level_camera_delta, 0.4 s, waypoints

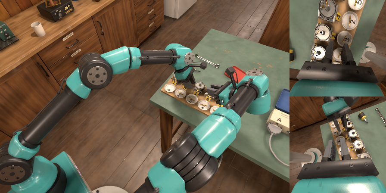R 236 666 511, -58 47 67, 76 0 65, 18. L 165 747 618, 41 88 -25, -51 0 -86, 25. Camera 1692, -7 80 59, 100 9 0

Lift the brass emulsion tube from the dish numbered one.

R470500535 L456522510498529499500
